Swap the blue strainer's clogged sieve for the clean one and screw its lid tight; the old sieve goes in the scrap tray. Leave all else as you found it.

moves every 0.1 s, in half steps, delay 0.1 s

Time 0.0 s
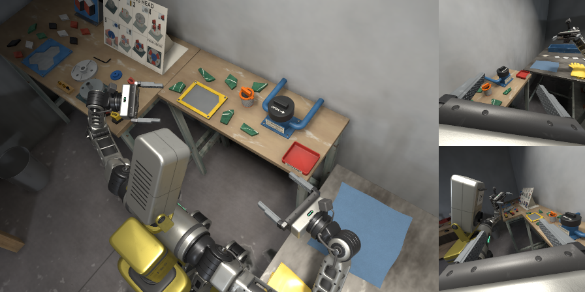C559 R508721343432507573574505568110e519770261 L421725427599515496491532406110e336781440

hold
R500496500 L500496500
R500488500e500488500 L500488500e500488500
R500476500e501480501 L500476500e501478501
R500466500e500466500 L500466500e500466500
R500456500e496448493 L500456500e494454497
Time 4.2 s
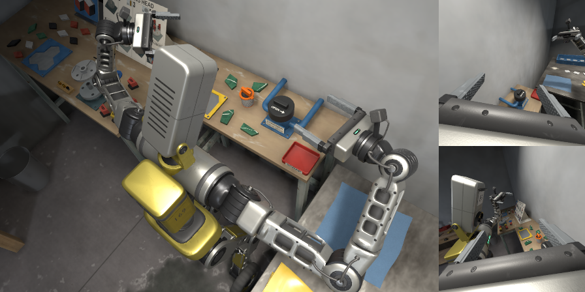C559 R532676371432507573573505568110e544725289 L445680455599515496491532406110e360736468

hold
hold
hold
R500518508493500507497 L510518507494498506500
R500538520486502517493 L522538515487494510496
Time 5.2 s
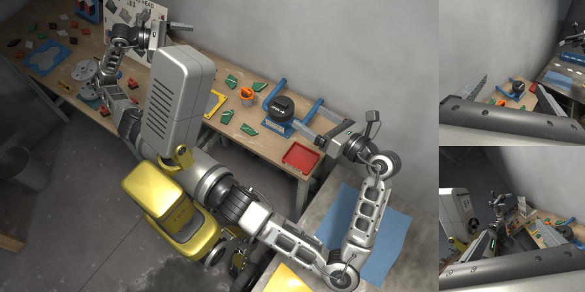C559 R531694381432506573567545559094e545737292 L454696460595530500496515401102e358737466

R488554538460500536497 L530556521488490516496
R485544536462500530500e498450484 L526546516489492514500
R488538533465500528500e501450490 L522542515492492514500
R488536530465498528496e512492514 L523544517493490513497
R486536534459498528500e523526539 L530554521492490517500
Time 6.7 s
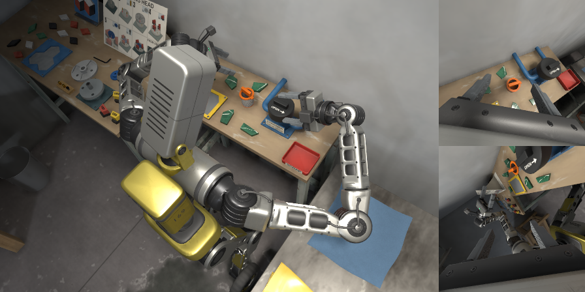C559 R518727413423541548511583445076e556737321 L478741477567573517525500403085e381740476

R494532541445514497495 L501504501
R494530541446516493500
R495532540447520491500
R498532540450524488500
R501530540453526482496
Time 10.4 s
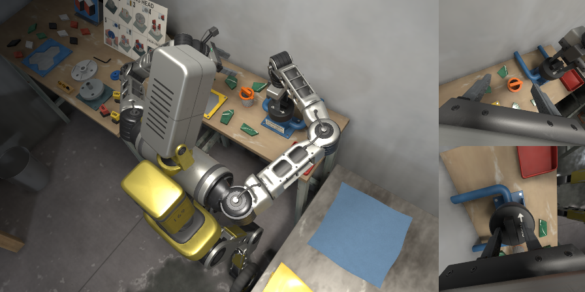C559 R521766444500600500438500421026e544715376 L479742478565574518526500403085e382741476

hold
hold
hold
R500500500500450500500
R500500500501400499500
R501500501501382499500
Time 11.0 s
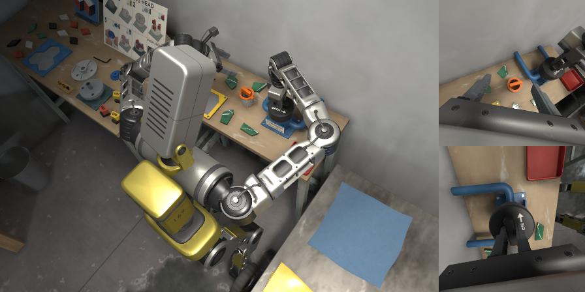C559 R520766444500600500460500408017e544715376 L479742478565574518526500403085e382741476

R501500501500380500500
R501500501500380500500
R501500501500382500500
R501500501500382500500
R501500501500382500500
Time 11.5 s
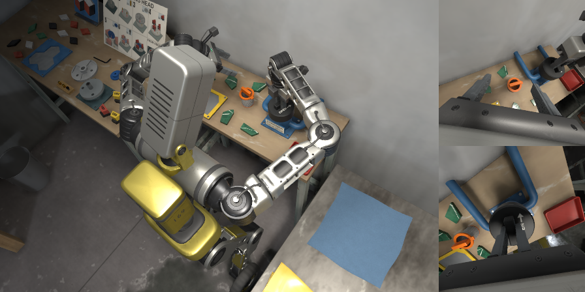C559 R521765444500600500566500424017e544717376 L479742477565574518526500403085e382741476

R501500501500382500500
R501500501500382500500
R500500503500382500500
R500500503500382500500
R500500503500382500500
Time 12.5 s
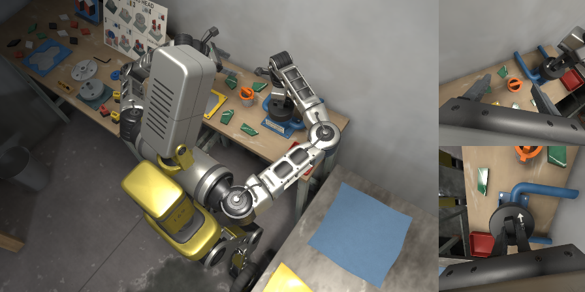C559 R521765444500600500519500598017e544718376 L479742478565574518526500403085e382741476

R499500501500430500500
hold
hold
R501500499500508500525
R501500499500550500500
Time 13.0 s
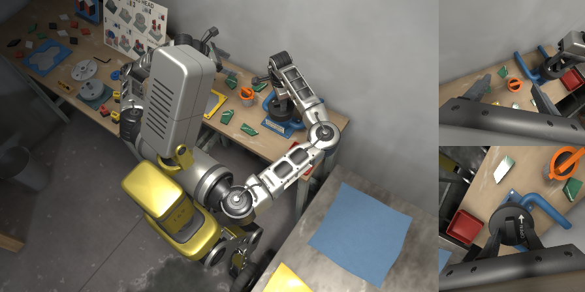C559 R520765444500600500478500597060e544719377 L479742478565574518526500403085e382741476

R500500500500594500500
R500500500501614501500
R500500500501618501500
R500500500500618500500
R500500500500618500500
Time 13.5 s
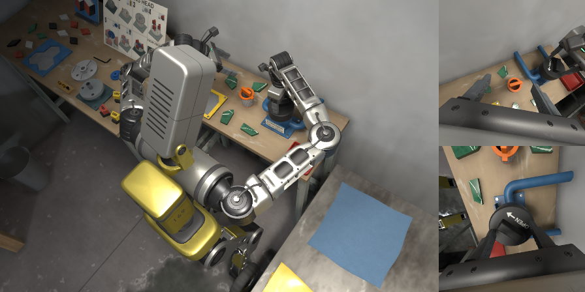C559 R521765444500600501564500577070e544719376 L479742478565574518526500403085e382741476

R500500500500618500500e499488501
R500500500500618500500
R500500500500618500500
R500500500500618500500
R500500500500620500500
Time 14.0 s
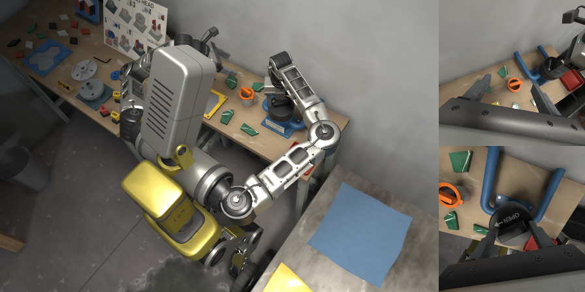C559 R521765444500600500597500476070e544717376 L479742478565574518526500403085e382741476

R500500500501620501482
R500500500501618501500
R500500500500610500460
R500500500499568501460
R500500500500524500477
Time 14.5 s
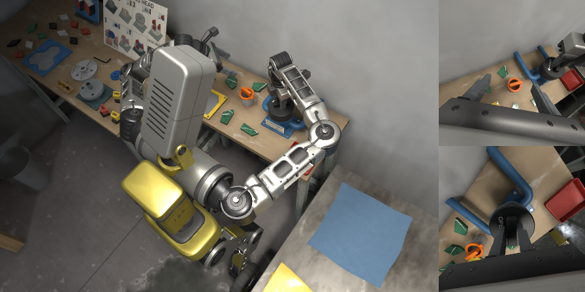C559 R521765444500600500527500404018e544716376 L479742478565574518526500403085e382741476

hold
R501500501500490500500
R501500501500450500500
R501500501500406500500
R501500501500386500500
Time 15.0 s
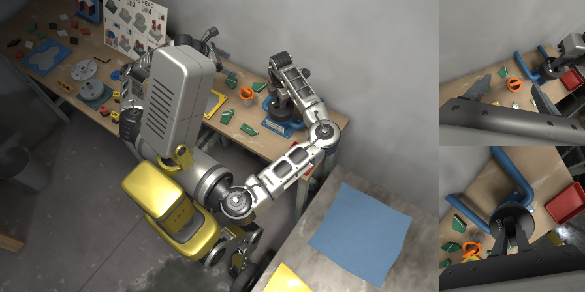C559 R521765444500600500547500412017e544716376 L478742477565574518526500403085e382741476

R501500501500382500500
R501500501500380500500
R501500501500380500500
R501500501500382500500
R501500501500382500500
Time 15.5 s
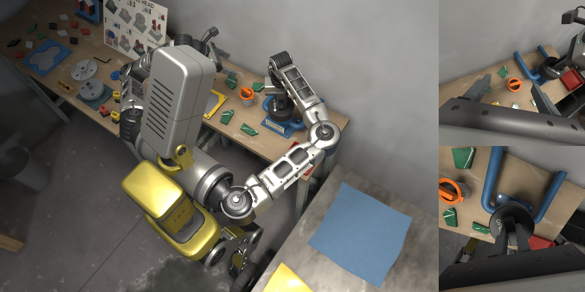C559 R521765444500600500600500504017e544717376 L479742477565574518526500403085e382741476

R500500500500380500500
R500500500500380500500
R499500501500382500500
R499500501500382500500
R500500500500382500500
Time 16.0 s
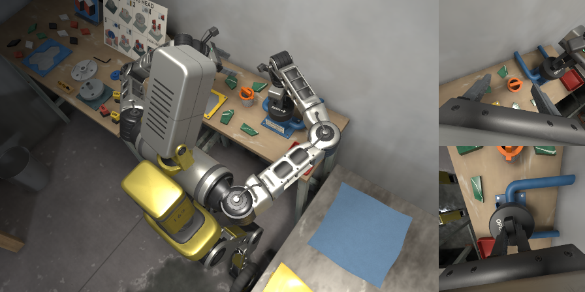C559 R521765444500600500540500592017e544718376 L479742478565574518526500403085e382741476

R500500500500390500528
R500500500500430500500
hold
hold
hold
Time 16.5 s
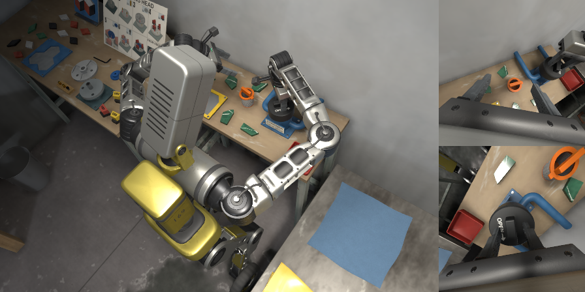C559 R521765444500600500477500597045e544719376 L479742478565574518526500403085e382741476

hold
R500500500500550500525
R500500500500600500500
R500500500500616500500
R500500500500618500500
R500500500500618500500
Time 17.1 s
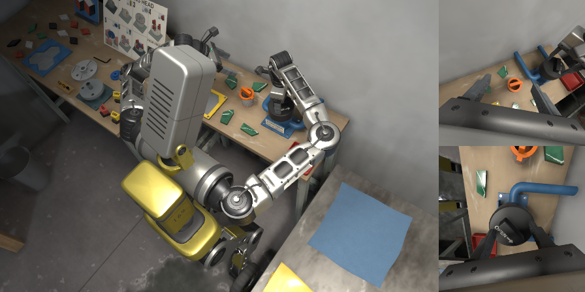C559 R521765444500600500545500589070e544718376 L479742478565574518526500403085e382741476

R501500501500618500500
R501500501500618500500e501492496
R500500500500618500500
R499498499500618500500
R500500500500618500500
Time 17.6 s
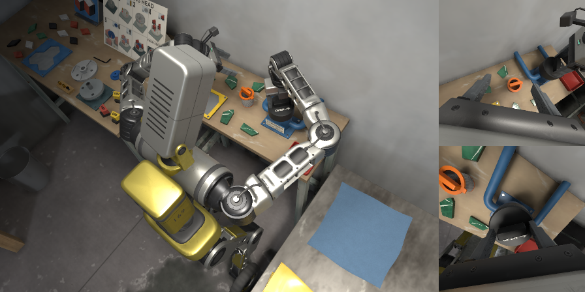C559 R521765444500600500600500498070e544717376 L479742478565574518526500403085e382741476

R500500500500618500500
R500500500500618500482
R500500500500618500500
R500500500500610500460
R500500500500570500460
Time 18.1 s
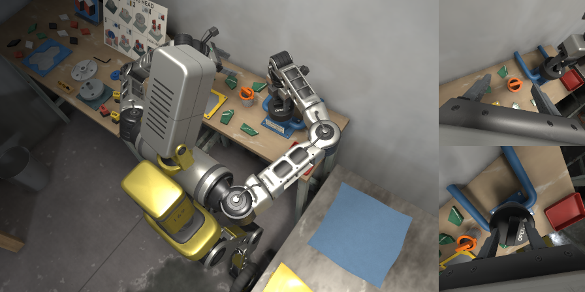C559 R521765444500600500542500409038e544716376 L479742478565574518526500403085e382741476

R500500500500524500477
hold
R501500501500492500500
R500500500500450500500
R500500500500406500500
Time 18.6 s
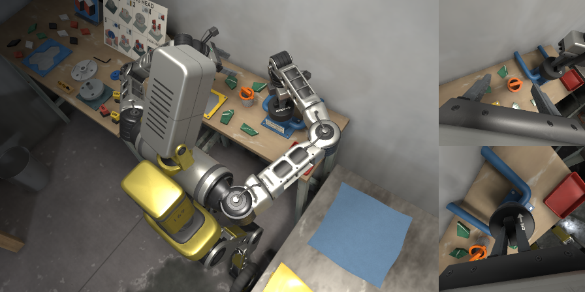C559 R521765444500600500530500405017e544716376 L478742478565574518526500403085e382741476

R500500500500386500500
R501500501500382500500
R501500501500382500500
R501500501500382500500
R500500500500382500500
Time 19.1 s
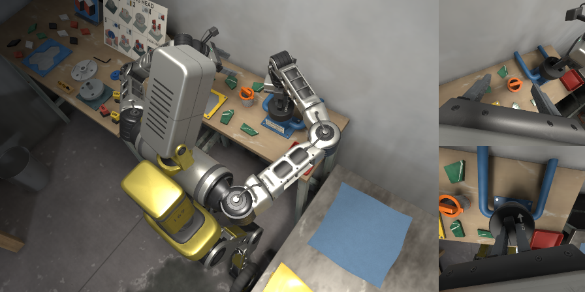C559 R521765444500600500598500481017e544717376 L478742477565574518526500403085e382741476

R500500500500382500500
R500500500500382500500
R500500500500380500500
R500500500500380500500
R500500500501382499500
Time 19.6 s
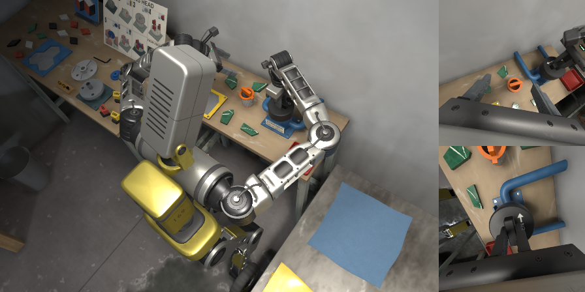C559 R521765444500600500559500581017e544718376 L479742478565574518526500403085e382741476

R500500500501382499500
R500500500500390500528
R500500500500432500500
R500500500500476500500
hold
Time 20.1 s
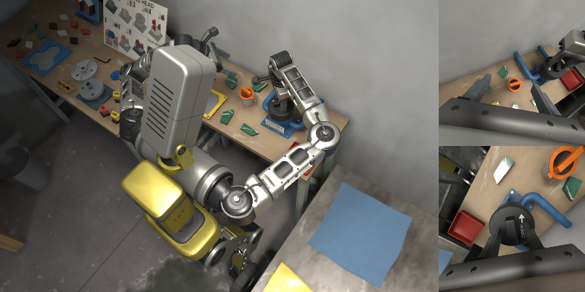C559 R521765444500600500477500597045e544719376 L479742478565574518526500403085e382741476

R500498500500508500525
R500498500500550500500
R499500501500596500500
R500500500500614500500
R500500500500618500500
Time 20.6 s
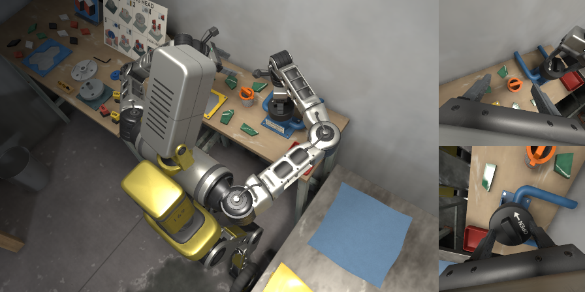C559 R520764444500600500524500597070e544718377 L479742478565574518526500403085e382741476

R500500500500618500500e501492496
R500500500500618500500
R501500501500618500500
R501500501500618500500
R500500500500618500500
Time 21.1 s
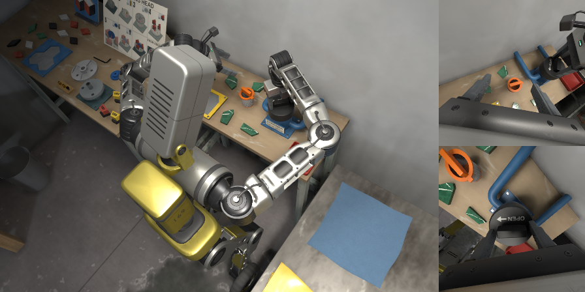C559 R521764444500600500598500520070e544717376 L479742478565574518526500403085e382741476

R499500499500618500500
R500500500500618500500
R500500500500618500482
R500500500500618500500
R500500500500610500460
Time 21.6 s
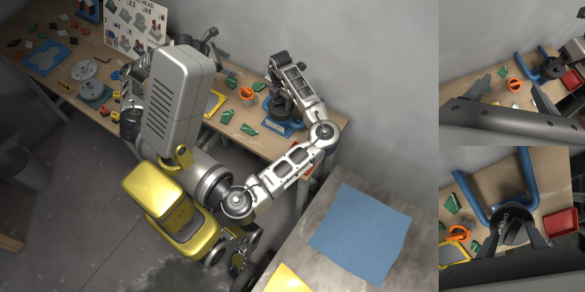C559 R521764444500600500561500421052e544716376 L479742478565574518526500403085e382741476

R500500500500570500460
R500500500500524500477
R501500501500504500500
R501500501500492500500
R501500501500454500500
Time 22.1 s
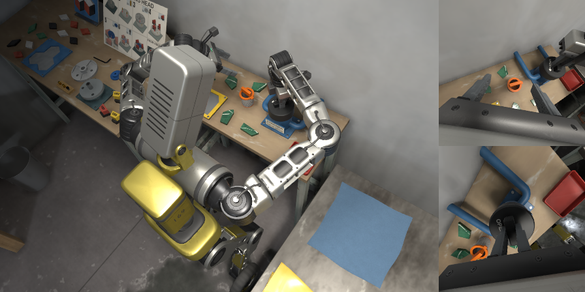C559 R521764444500600500523500403017e544716376 L479742477565574518526500403085e382741476

R501498501500412500500
R501498501500394500500
R501498501500390500500
R501496501500388500500
R501496501500388500500
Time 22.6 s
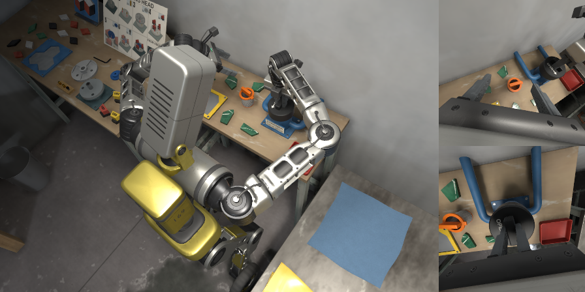C559 R521764444500600500588500453017e544717376 L479742478565574518526500403085e382741476

R501496501500388500500
R500494503500390500500
R500494503500390500500
R500494503500388500500
R499492501500388500500
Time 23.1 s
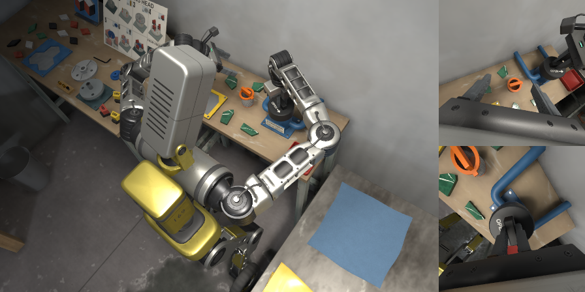C559 R521764444500600500585500552017e544718376 L479742478565574518526500403085e382741476

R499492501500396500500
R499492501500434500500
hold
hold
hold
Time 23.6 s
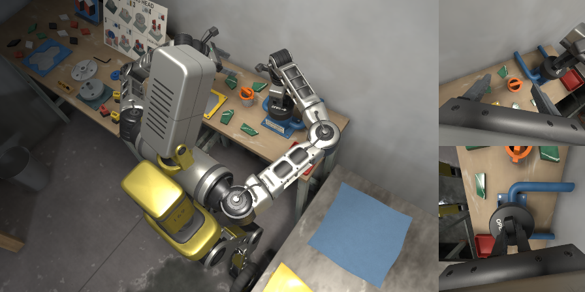C559 R520763444500600500541500591017e544718377 L479742478565574518526500403085e382741476

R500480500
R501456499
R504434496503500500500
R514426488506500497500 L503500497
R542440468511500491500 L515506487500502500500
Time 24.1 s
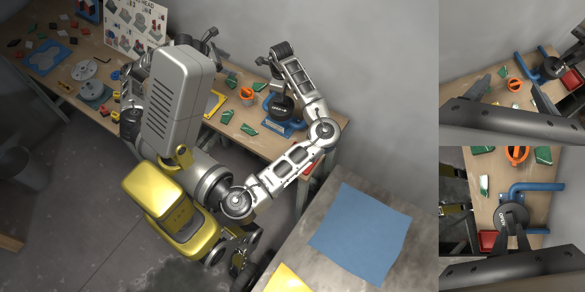C559 R521752444500600501541499591010e543714376 L479742478565574518526500403085e382741476

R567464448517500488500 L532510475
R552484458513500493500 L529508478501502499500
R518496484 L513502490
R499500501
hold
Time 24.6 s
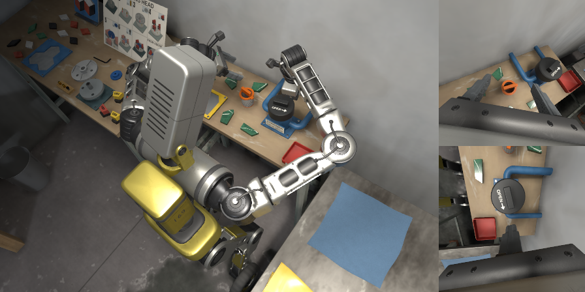C559 R531745436506599511540488591000e550710364 L484744474566573517525500403085e388742477

hold
R489508509497500503515
R475520520493500504540
R461534532487500507531
R453544538485502507508
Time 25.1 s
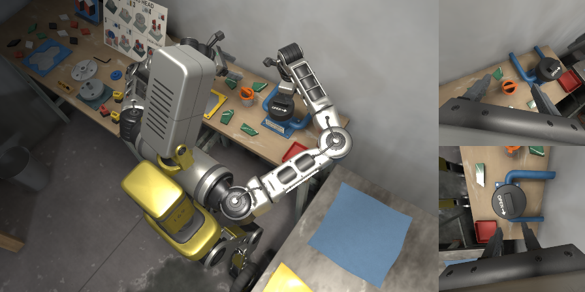C559 R528748439504600507540492591045e549711367 L484744474566573517525500403085e388742477

R461554529489502506500
R479558516494500503496
R493550504497500503500
R496536501
R499522501
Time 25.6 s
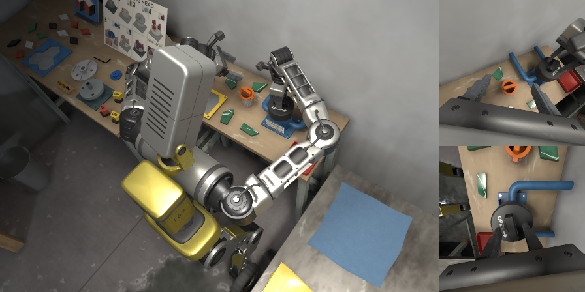C559 R521762444500600498541502591044e543717377 L484744474566573517525500403085e388742477

R500510500
hold
hold
R500500500500500500460
R500500500500500500460
R500500500500500500461
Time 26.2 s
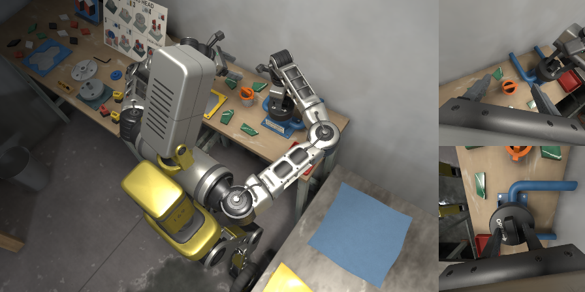C559 R521764444500600499541501591039e544718377 L484744474566573517525500403085e388742477

hold
hold
hold
R500496500503472500500
R500492500503450500500
R500490500503462500500
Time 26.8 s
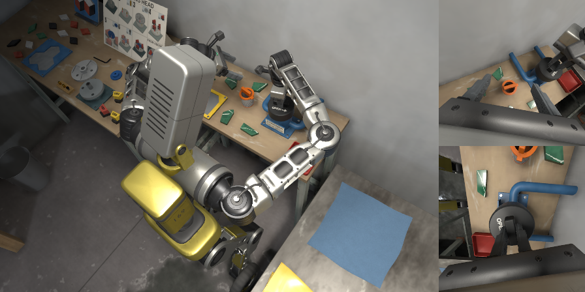C559 R521764444500600500530500595020e544718377 L484744474566573517525500403085e388742477

R500492500500482500500
R500492500500492500500
hold
hold
hold
hold
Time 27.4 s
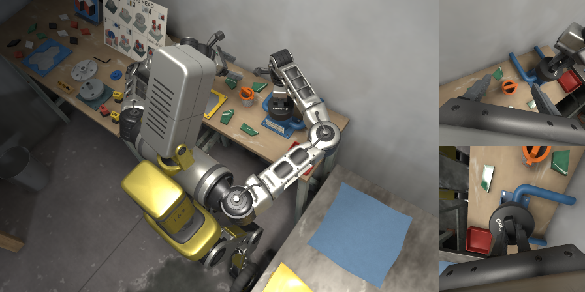C559 R521763444500600500518500598017e544718376 L484744474566573517525500403085e388742477

R501500501
hold
hold
hold
R500480500
R501456499
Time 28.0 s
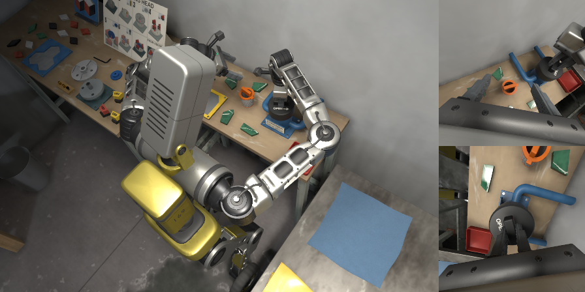C559 R521763444500600500518500598017e544718377 L484744474566573517525500403085e388742477

R504432496501500499500
R511424488504500499500 L503500497
R539438468511504494500 L514504488
R567462448518508490500 L529510478500502500500
R581482436522508488500 L550516462501504499500
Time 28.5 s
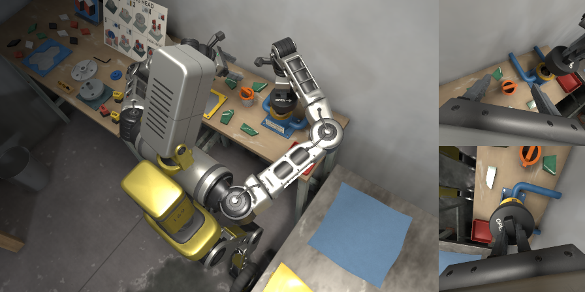C559 R525747441502600504519495598017e546711372 L485744473566573517525500403085e389743477

R584492433525508488500 L564520451500504497500
R584496433524508487500 L573522445500504497500
R584496433522508488500 L575524442500506497500
R584496433522508488500 L577524441500506497500
R585494432524508487500 L577524441500506497500
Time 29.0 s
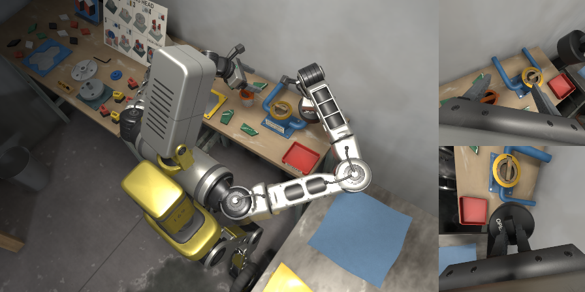C559 R548744423515595526525471592017e557714342 L502750460568572514520500402085e408747476

R585494432524508487500 L573522445501504496500
R584494433524508487500 L564520451500504497500
R584494433524508487500 L547514462500504497500
R584494433524510487500 L531510477
R578494436522508488500 L514506488
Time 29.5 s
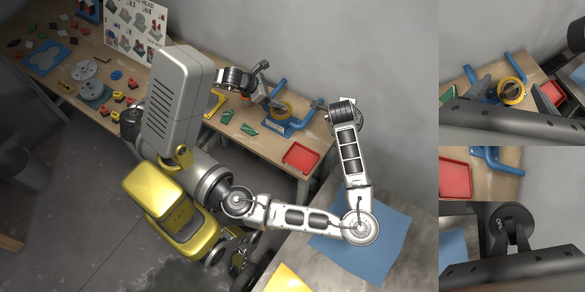C559 R572743405529584546526447581017e555720311 L521756446570570512516500401085e426750471

R572494442521506490500
R554494455517506491500
R535496470511504494500
R517498486
hold
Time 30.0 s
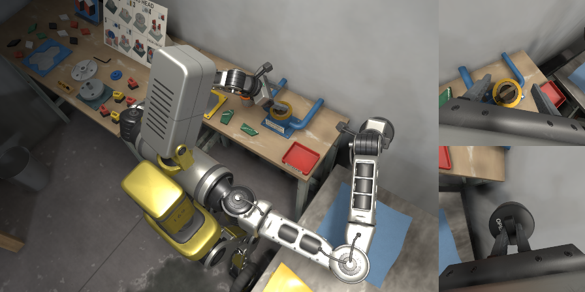C559 R588742391538572558525432569017e547722293 L522756444571570511516500401085e427751470

R501500501500502500500
hold
R499500501500500500500
hold
hold
hold
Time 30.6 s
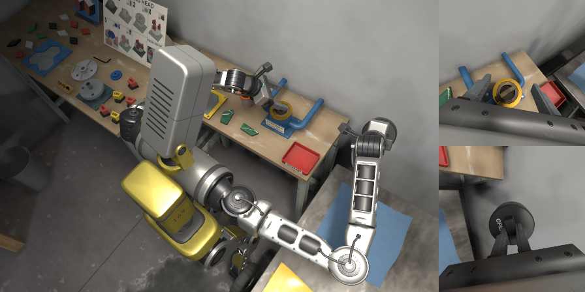C559 R589742391539572558526431568017e546722293 L522756444571570511516500401085e427751470

R499498501
hold
hold
hold
L501506499500520500490
L503512497500542500478
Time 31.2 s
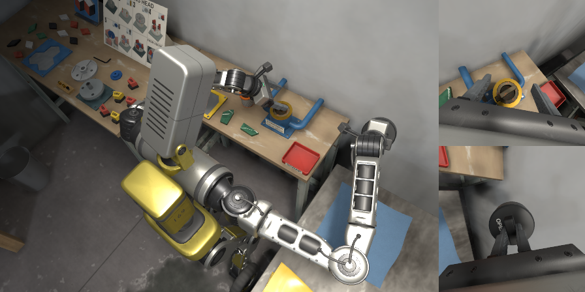C559 R589742391539572558526431568017e547722293 L523757444571570510514500401085e427751470

L500518497500552500500
L499518496500556500466
L499518496500558500500
L497520497500556500460
L497528497500554500482
